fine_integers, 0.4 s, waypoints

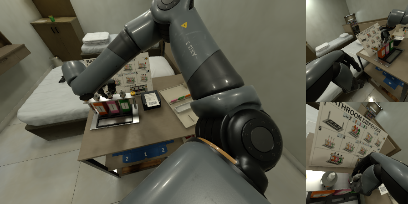R 594 -109 170, 1 0 -100, 52 -85 0, 27, tips 17 26 123, 26 69 124, 6 68 124, -14 42 56. L 617 356 304, -16 -30 -94, -68 72 -12, 12, tips 17 -26 124, 25 -67 125, 6 -44 75, -13 -40 66. Base. Head -38 48. Camera 113 -48 564, 53 -41 -74, -62 -79 0
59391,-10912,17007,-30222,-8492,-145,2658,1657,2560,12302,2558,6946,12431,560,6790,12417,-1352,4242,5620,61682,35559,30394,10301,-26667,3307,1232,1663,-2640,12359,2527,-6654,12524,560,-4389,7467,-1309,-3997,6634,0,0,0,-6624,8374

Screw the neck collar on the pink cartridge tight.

59380,-10798,16955,-30926,5445,6,1179,1919,4144,11896,2461,6178,12233,560,6026,12110,-1342,4246,5612,61658,35535,30397,10296,-26664,3315,1233,1739,-2628,12356,2558,-6572,12522,560,-4342,7486,-1324,-4004,6606,-12,0,-2,-6618,8373
